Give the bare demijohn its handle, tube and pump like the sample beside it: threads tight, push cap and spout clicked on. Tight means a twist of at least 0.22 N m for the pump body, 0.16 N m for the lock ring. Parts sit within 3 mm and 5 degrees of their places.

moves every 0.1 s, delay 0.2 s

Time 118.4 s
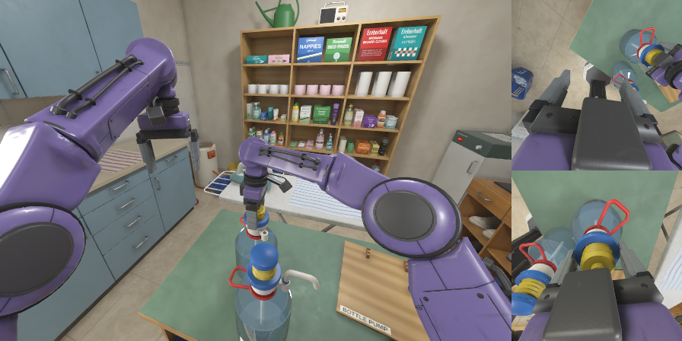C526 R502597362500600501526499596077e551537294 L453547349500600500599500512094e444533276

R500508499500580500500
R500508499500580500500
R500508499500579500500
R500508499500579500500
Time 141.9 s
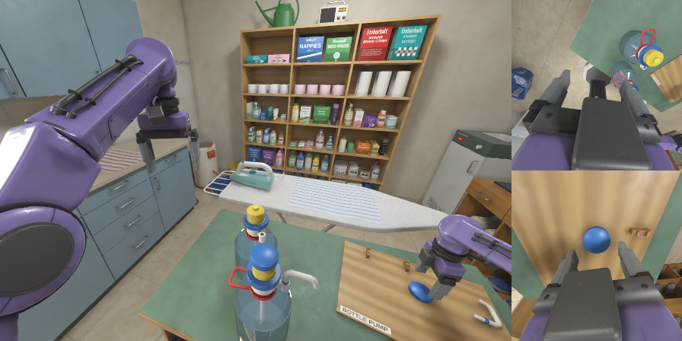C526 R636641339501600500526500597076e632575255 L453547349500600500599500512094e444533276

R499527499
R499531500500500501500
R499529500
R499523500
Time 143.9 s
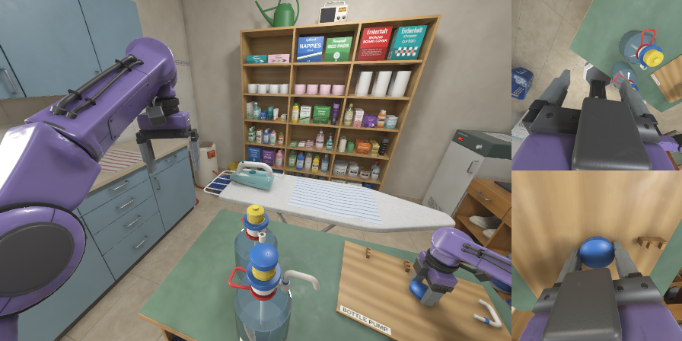C526 R635652339500600500526500597061e631573258 L453547349500600500599500512094e444533276

R496433500500485500500e503503493
R486430502500479499500e500495499
R473431505499473499500e497485506
R457437509499467499500e493474514
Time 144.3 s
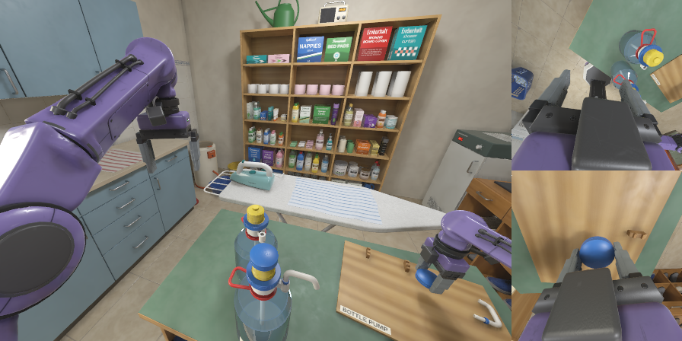C526 R635635339499600501515499599061e633575255 L453547349500600500599500512094e444533276

R445442512499463500500
R437449514500461500500
R432454515500460501500
R429458516500460501500
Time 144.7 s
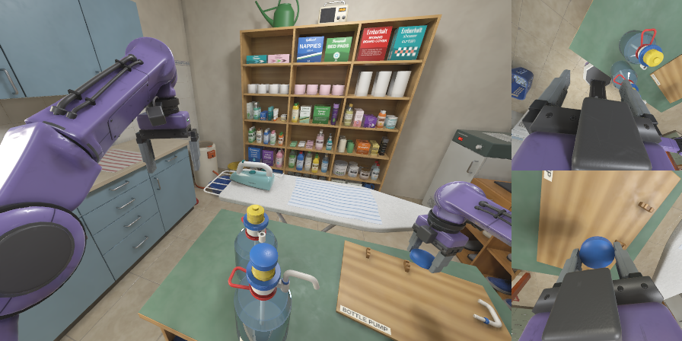C526 R623616342501600500481500598061e631569257 L453547349500600500599500512094e444533276

R427461516500460501500
R426463517500460500500
R425465517500460500500
R424467517500460500500
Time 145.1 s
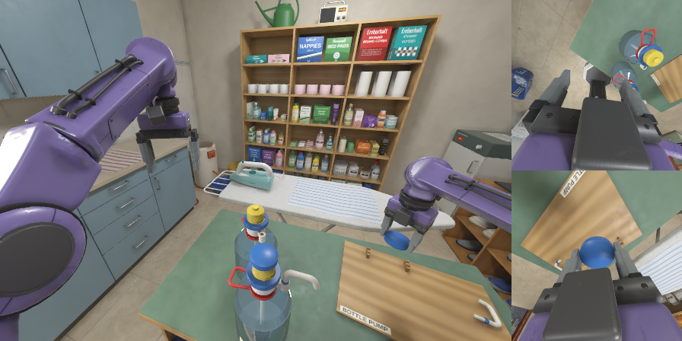C526 R602603346500600500442500582061e625557265 L453547349500600500599500512094e444533276

R423469517500460501500
R423470516500460501500
R422472516500460501500
R422474515500460501500e454485533
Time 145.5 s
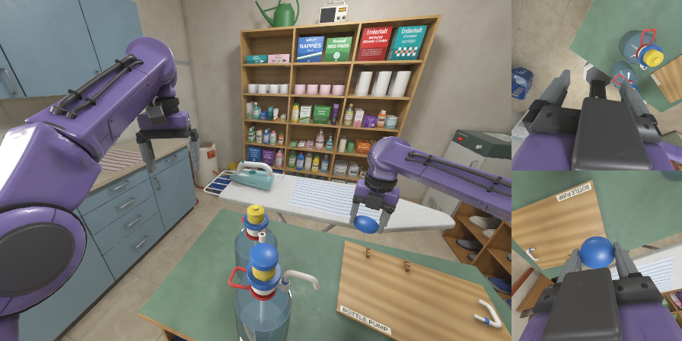C526 R579592352501600500414501551061e615546274 L453547349500600500599500512094e444533276

R421476514501460501500e453490532
R420478513501461501500e449493531
R419480512501461501500e445496530
R418484511500461501500
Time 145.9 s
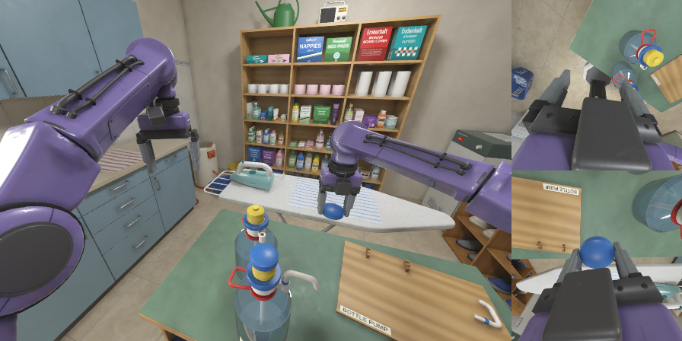C526 R555585356501600500401501511061e601541284 L453547349500600500599500512094e444533276

R417487510500460500500
R418491509500461500500
R420495507501462500500
R428499505501467501500
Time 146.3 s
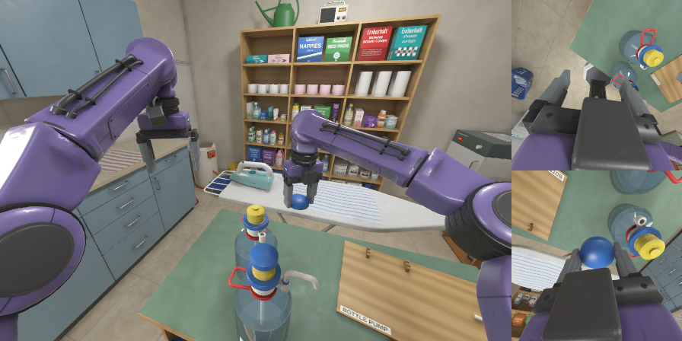C526 R530579359500600499405500469061e583540293 L453547349500600500599500512094e444533276

R438501503501472501500
R454502502500480501500
R469502501500486500500
R483502501500492500500
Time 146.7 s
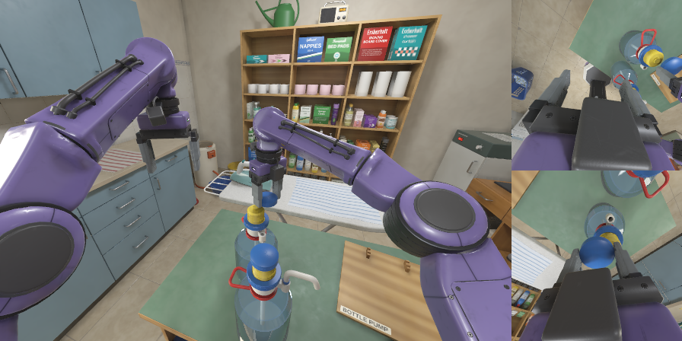C526 R511579361500600500419500441061e563542298 L453547349500600500599500512094e444533276

hold
hold
hold
hold
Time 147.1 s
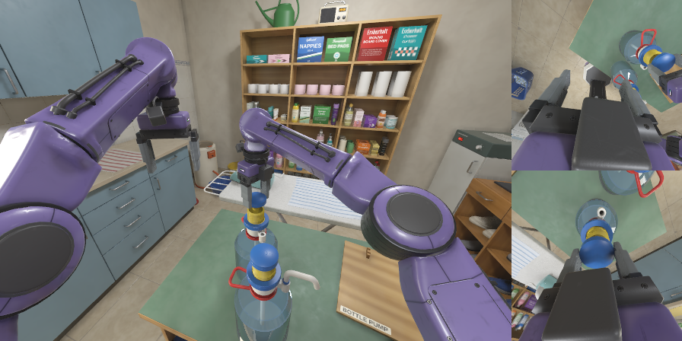C526 R502579361500600500428500431061e555544299 L453547349500600500599500512094e444533276

hold
R500504499
R500508499
R501514499
R501517499
R501516499
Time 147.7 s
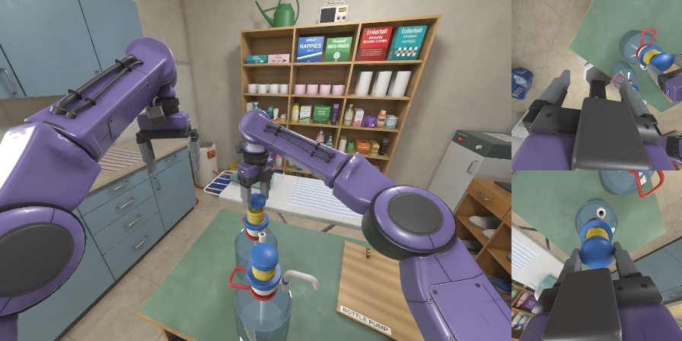C526 R502581361500600500428500431061e555545299 L453547349500600500599500512094e444533276

R500513499
hold
hold
hold
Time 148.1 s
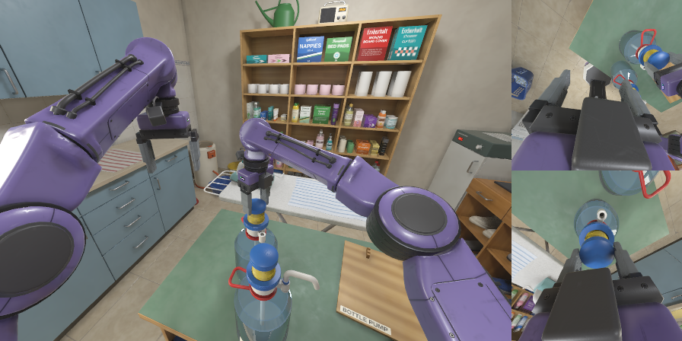C526 R502585361500600500428500431061e558546300 L453547349500600500599500512094e444533276

hold
R500503500
R500505500e503505503
R500507500
R500510500
R500512500500500500500
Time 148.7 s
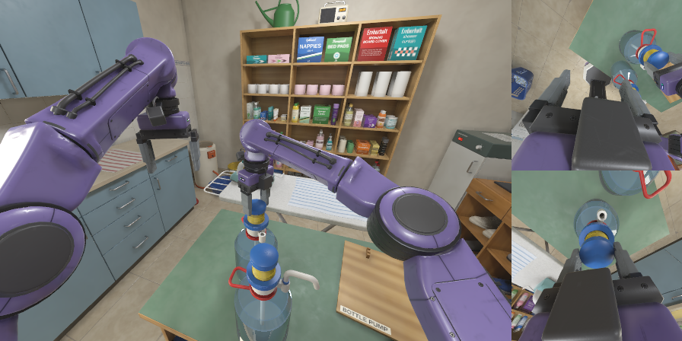C526 R502586361500600500428500431061e558546300 L453547349500600500599500512094e444533276

R500513500
hold
hold
hold
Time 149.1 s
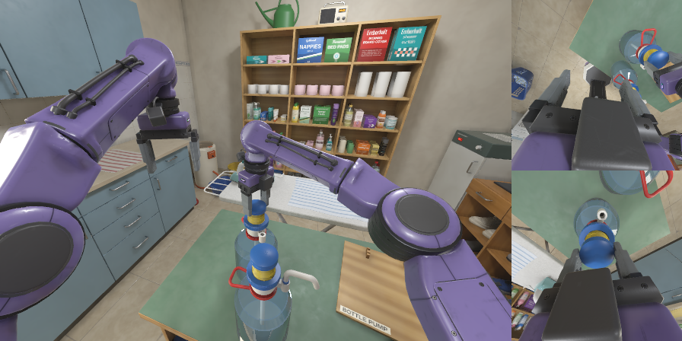C526 R502586361499600501428500431061e560547301 L453547349500600500599500512094e444533277

R500508500
R500505500
R500501500
R500498500
R500497500
hold
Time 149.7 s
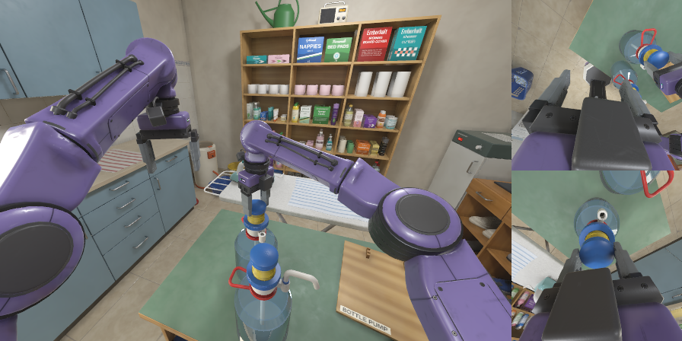C526 R502586361500600501428501431061e560547301 L453547349500600500599500512094e444533276

hold
hold
hold
hold
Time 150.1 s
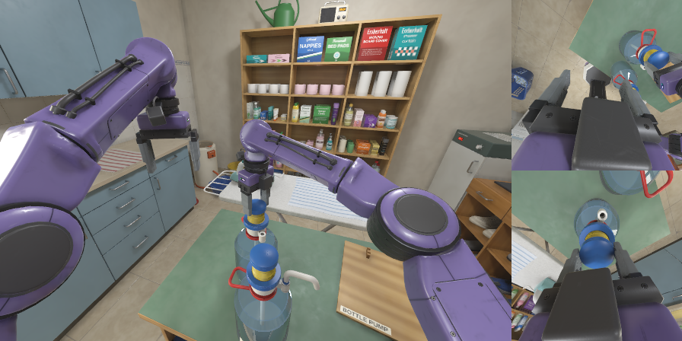C526 R502586361500600500428500431061e559546300 L453547349500600500599500512094e444533276

R500499499
R500500499500500500515
hold
R500500499
hold
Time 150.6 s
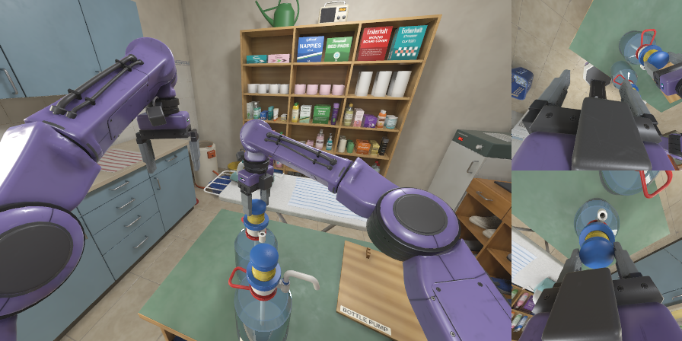C526 R502586361500600500428500431065e559546300 L453547349500600500599500512094e444533276

hold
hold
hold
hold
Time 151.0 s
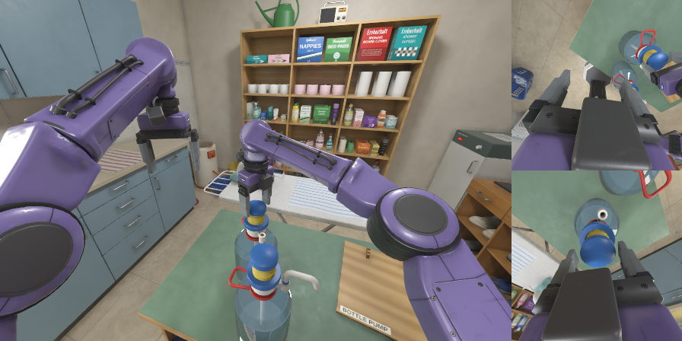C526 R502586361500600500428500431076e559546301 L453547349500600500599500512094e444533276

R500494500
R500488500
R500479500
R501474499
R505476499500501500500
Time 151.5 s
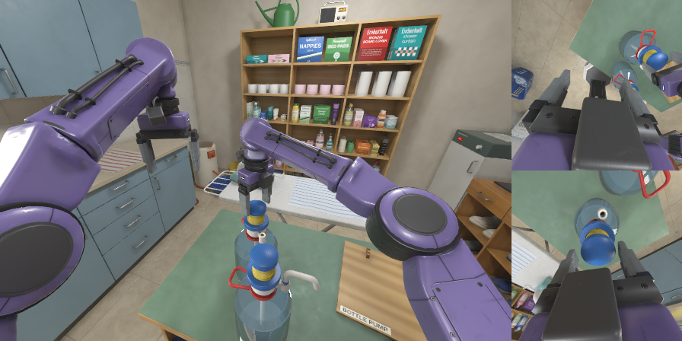C526 R502584361500600500428500431076e558546300 L453547349500600500599500512094e444533276

R512482498500503500500
R527489497500505500500
R543494496500508500500
R561496494500512500500
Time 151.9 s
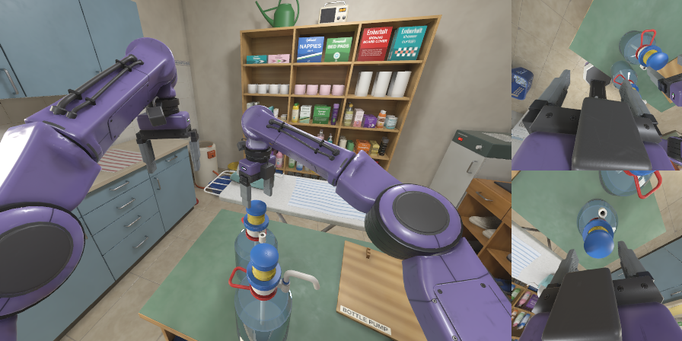C526 R503578361500600500427500432076e557544299 L453547349500600500599500512094e444533276

R575499491500515500500e570494487
R584500490500517500500
R588501489500517500500
R589503489499518500500
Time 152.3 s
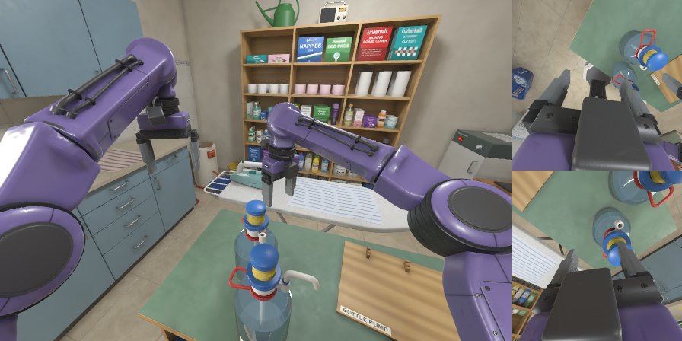C526 R519576359500600501420500440076e572540297 L453547349500600500599500512094e444533276

R589505488499518500492
R589508487499518500500
R589510486500517500495e558517469
R588514485500517500500e554521468
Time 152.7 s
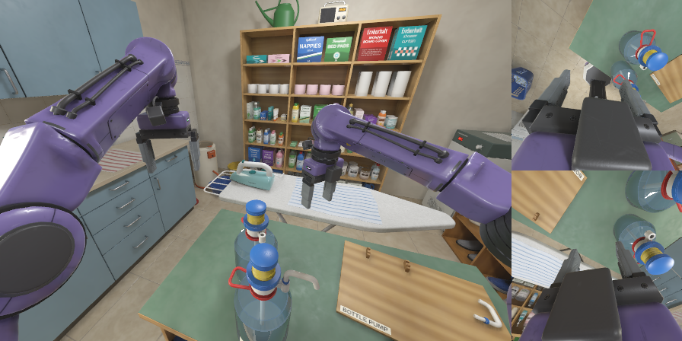C526 R549577356500600501409500458068e593541289 L453547349500600500599500512094e444533276

R588517484499517499494e550525468
R586521482499517499500
R586523481499517499494
R584526480500517499500
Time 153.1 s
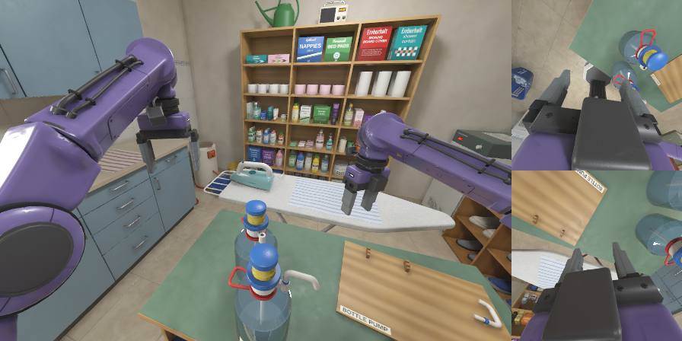C526 R572580352499600501404499472057e610546280 L453547349500600500599500512094e444533276

R584528479500517500494
R583531478499516500500
R582532477499516500495
R581535476499516499500
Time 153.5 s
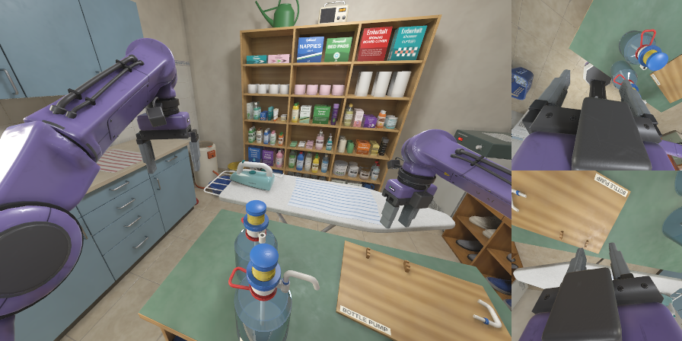C526 R598588346499600501401500490045e623556269 L453548349500600500599500512094e444532276

R580536476500516499494
R579538475500516499500
R579539475500515499500
R578542475499515499500
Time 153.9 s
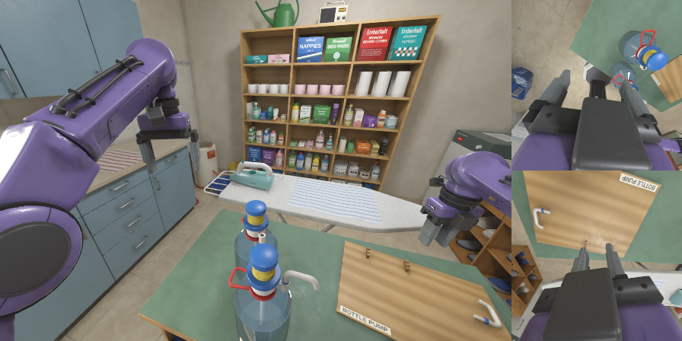C526 R622598339499600501400499507034e630568259 L453548349500600500599500512094e444532276

R577544475499515499500
R575547475499515499500
R573550476499515499500
R568554477500515499500
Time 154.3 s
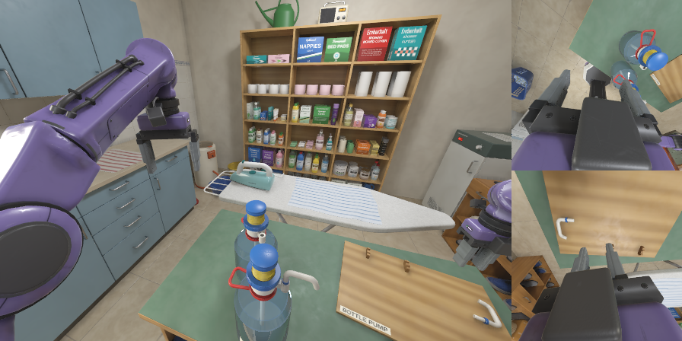C526 R648612331499600501403499524034e633578252 L453548349500600500599500512094e444532276

R563556479500514499500
R551555483500512498500
R538551487500509498500
R524541492500506498500
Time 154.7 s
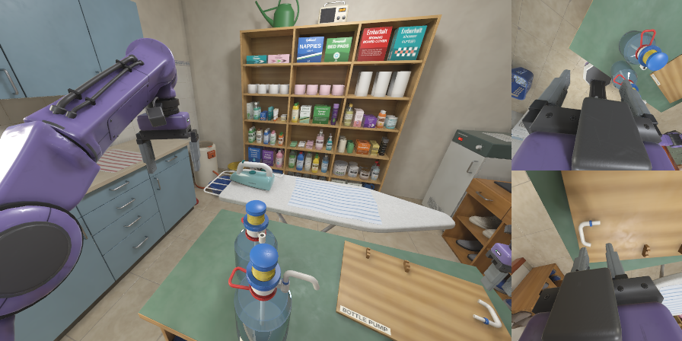C526 R668628324498600500408498539034e634583249 L453547349500600500599500512094e444532276

R514529496
R507517498500502499500
hold
hold
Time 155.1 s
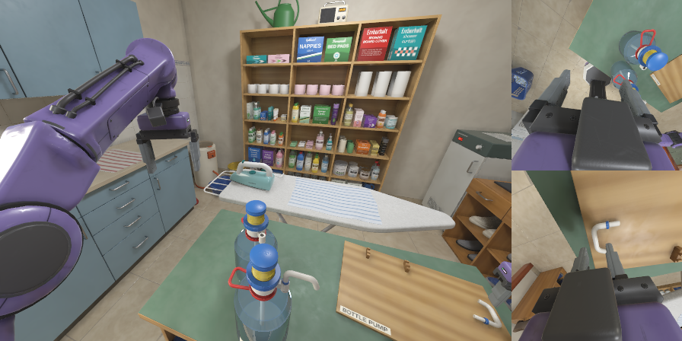C526 R676640322499600500411500545034e634583249 L453547349500600500599500512094e444532276

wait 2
R499507500
R499515500
R499525500
R499531500
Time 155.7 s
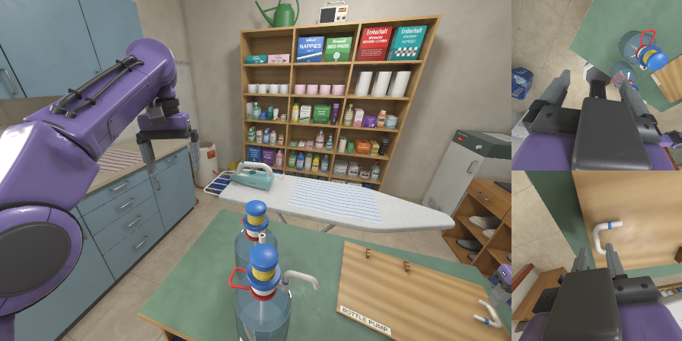C526 R677642322500600500411500546034e634583249 L453548349500600500599500512094e444532276

R500529500
R500523500
R501513500
R500506500
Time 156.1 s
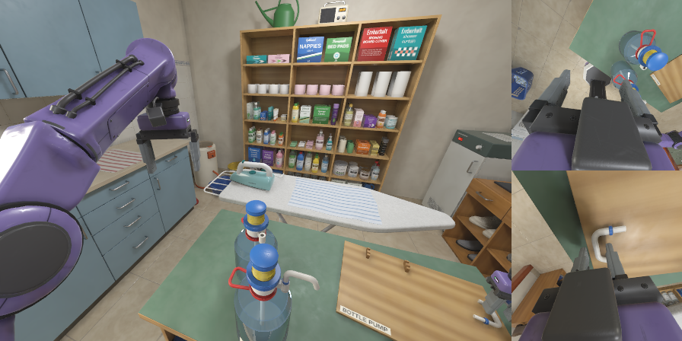C526 R676651322500600500411500546034e634583251 L453548349500600500599500512094e444532276

hold
hold
hold
R500500500500501500466
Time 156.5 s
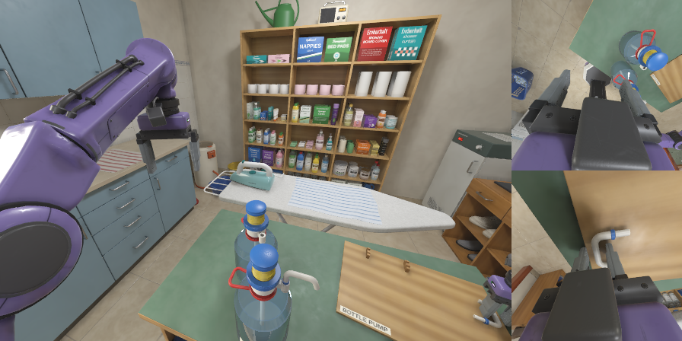C526 R676654322500600500411500546034e634582252 L453548349500600500599500512094e444532276

hold
hold
hold
hold
hold
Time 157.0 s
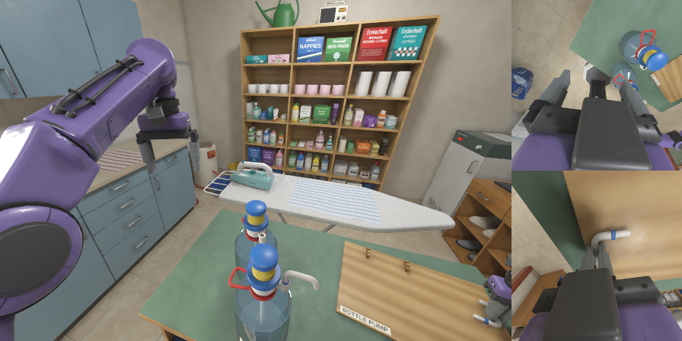C526 R676654322500600500411500546010e634582252 L453548349500600500599500512094e444532276

R500494500
R500486500500501499500
R500472500499503498500
R500459499498506496500
R500448499496510494500
R498444499495513492500
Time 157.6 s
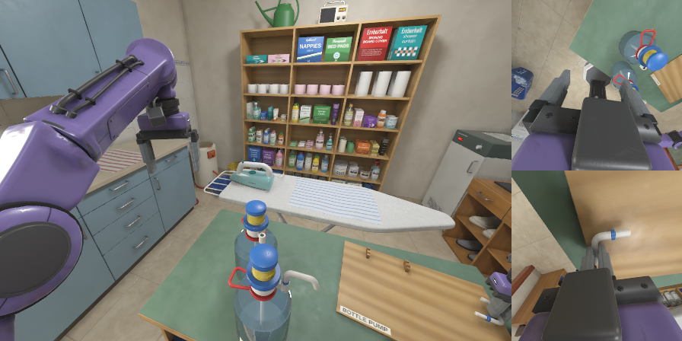C526 R676650322501600500412501548010e634583250 L453548349500600500599500512094e444532276

R488445502494519492500
R475448506493524491500
R458453511492530492500
R445457516491534492500
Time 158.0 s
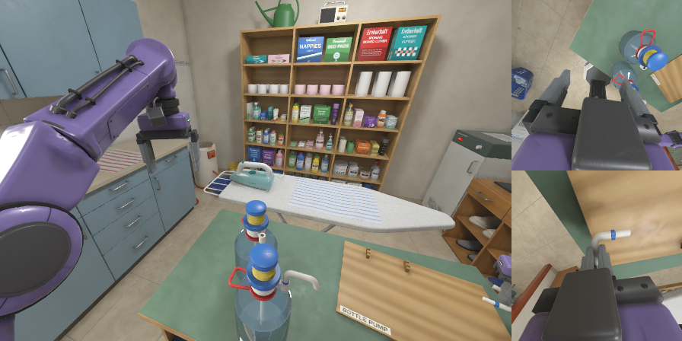C526 R675633322508600495420510560010e634583249 L453548349500600500599500512094e444532276

R436462518490537493500
R430466520489539494500
R427469520489539496500
R425472520489539497500
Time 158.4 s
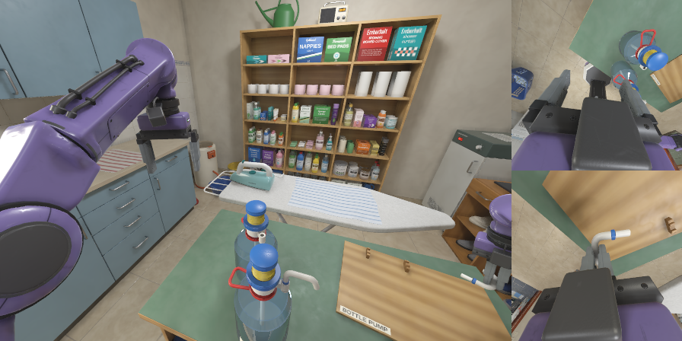C526 R660620327512598482447521582010e633577254 L453548349500600500599500512094e444532276

R423473521490539498500e473458540
R422474521490539499500e469460540
R421475522490539500500
R420477522490539501500
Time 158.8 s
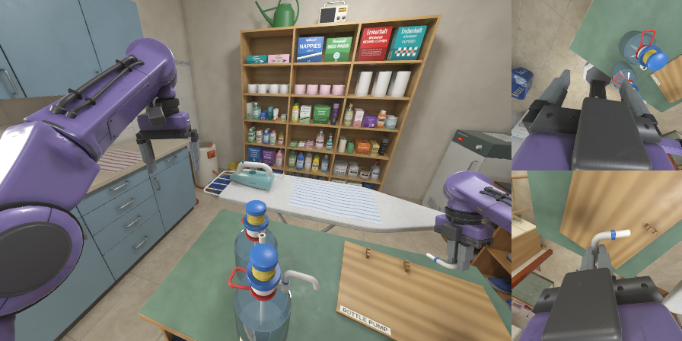C526 R637612333506595468484532593010e627564265 L453547349500600500599500512094e444532276

R419478523490539502500
R418478523490539503500
R417477523489539504500
R417477523489538506500e462484527
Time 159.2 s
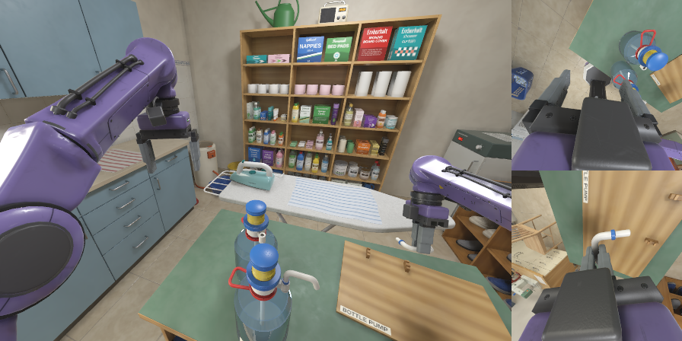C526 R614604339491591459520542589010e616552277 L453547349500600500599500512094e444533276

R416477522489537508500e467489522
R415477522489536510500e473493518
R414477520488535512500e477495514
R413476519487534514500e482496510
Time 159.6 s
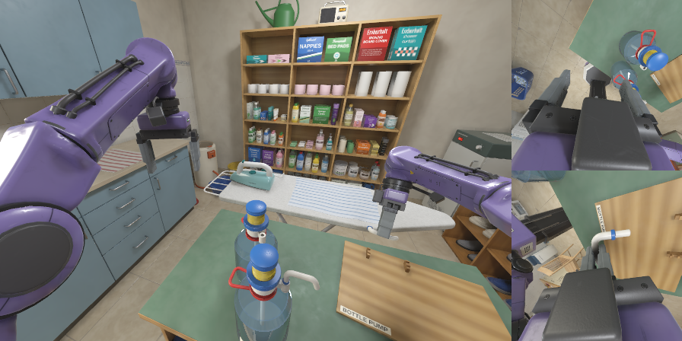C526 R589598346470585457549553570010e604546285 L453547349500600500599500512094e444533276

R412476516486532517500
R412476513486530520500
R412475508486526525500
R414475502485522529500
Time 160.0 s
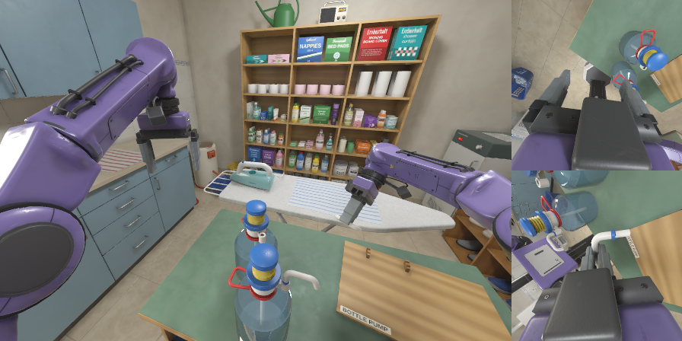C526 R563591352445574461560568542010e598544289 L453547349500600500599500512094e444533276

R419476493484514535500
R424479484482508539500
R429483478482502541500
R434488475483500540500
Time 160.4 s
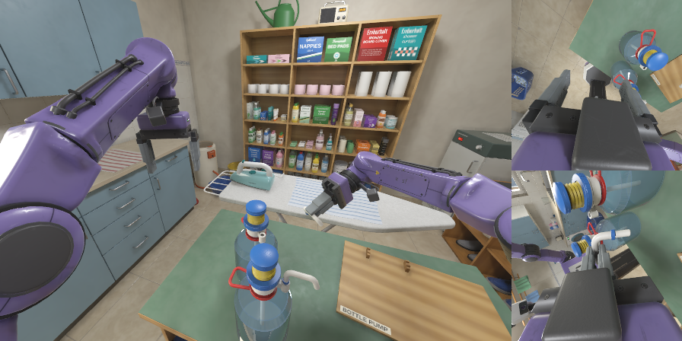C526 R537583352419548466544588519010e598544289 L453547349500600500599500512094e444533276

R441496476486499534500
R450503479489499527500
R462509484492500517500
R474511490495500510500
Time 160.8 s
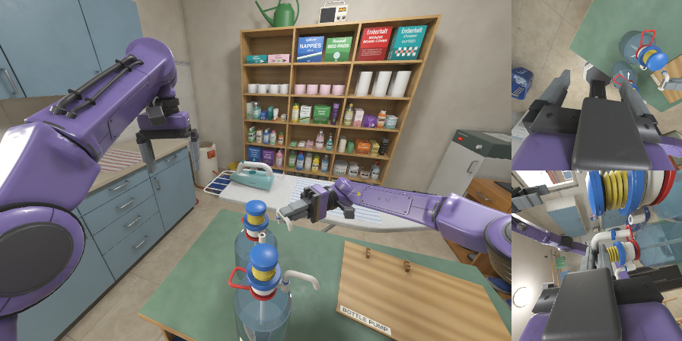C526 R517580344408507461506600503010e600552291 L453547349500600500599500512094e444533276

R485509495
hold
R498502499
hold
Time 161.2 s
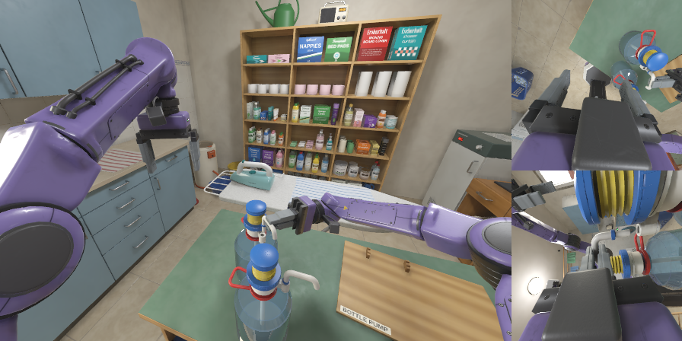C526 R509583341408494461494600498010e599556294 L453547349500600500599500512094e444533276

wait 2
R500502500
R500505499501500500500
R500509499
R500511499
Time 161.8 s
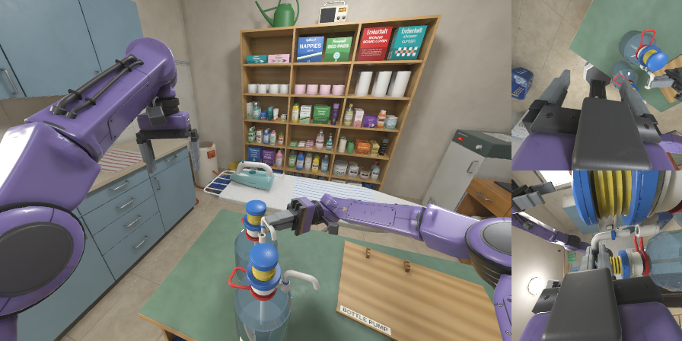C526 R509583341408493461494600497010e599556295 L453547349500600500599500512094e444533276

R500511500
R500509500
R500506500
R500505500500500500500
